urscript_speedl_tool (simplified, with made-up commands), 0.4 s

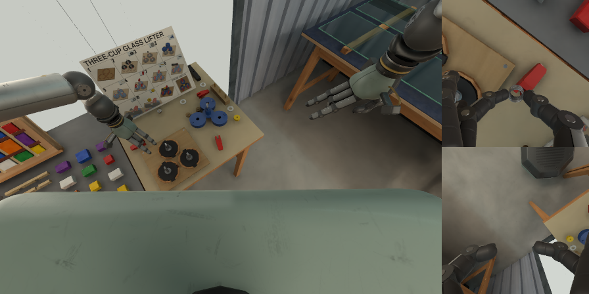R 356 395 298, 0 100 0, -100 0 -1, 45, tips 0 -32 129, 23 101 131, 0 31 130, -23 101 131. L -372 653 336, 4 100 -2, -91 4 41, 18, tips 0 19 144, 23 -82 144, 0 -16 146, -23 -77 145. Base. Camera 725, 0 91 42, 100 0 0

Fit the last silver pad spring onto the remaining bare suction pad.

right: speedl(in_tool([0.000, 0.000, 0.000, 0.00, 0.00, 0.00]), a=5)
right: rq_move(164)
right: set_thumb([0.000, 0.000, 0.000])
right: set_index([0.000, 0.000, 0.000])
right: set_middle([0.000, 0.000, 0.000])
right: set_ring([0.000, 0.000, 0.000])
left: speedl(in_tool([0.067, -0.217, -0.029, 0.00, 0.00, 0.00]), a=5)
left: rq_move(248)
left: set_thumb([0.000, 0.000, 0.000])
left: set_index([0.000, 0.000, 0.000])
left: set_middle([0.000, 0.000, 0.000])
left: set_ring([0.000, 0.000, 0.000])
set_base([0.000, 0.000, 0.000])
